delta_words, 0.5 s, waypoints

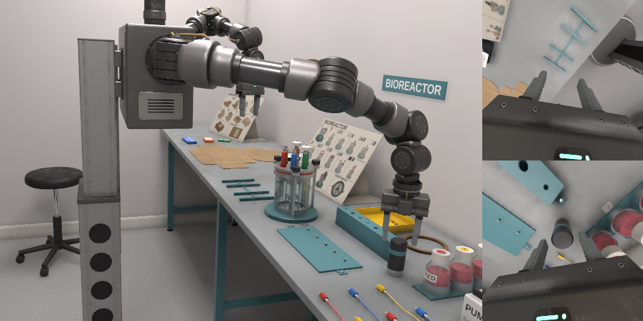R 426 451 1081, 0 100 0, 95 0 -30, 60. L 43 245 1784, 0 100 0, -76 0 -65, 60. Base. Camera 552, 1 24 97, 100 -5 0

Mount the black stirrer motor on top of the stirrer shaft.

R down 10 tipaway 0 close 30 L right 0 B500500500
